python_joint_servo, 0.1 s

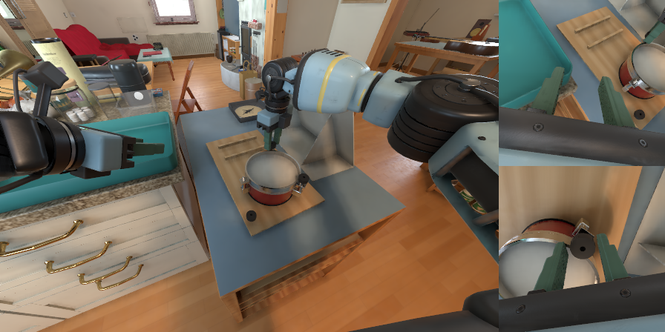R joints 133 15 -103 54 -75 88 -1, 664 -146 121, 0 1 -100, 61 -79 -1, 37. L joints 151 59 -103 135 -119 55 64, 517 158 249, 73 -36 -58, -44 -90 0, 43. Torso joints 329. Base. Head -8 44. Camera 221 -11 454, 72 -9 -69, -13 -99 0
right.servo_j([2.316, 0.261, -1.800, 0.936, -1.316, 1.529, -0.010])
right.gripper.move(0.037)
left.servo_j([2.639, 1.023, -1.804, 2.355, -2.071, 0.968, 1.126])
left.gripper.move(0.043)
torso.move(0.329)
base.move(0.000, 0.000, 0.000)
head.move(-0.132, 0.764)

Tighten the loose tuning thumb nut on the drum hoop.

right.servo_j([2.300, 0.266, -1.764, 0.938, -1.349, 1.543, -0.506])
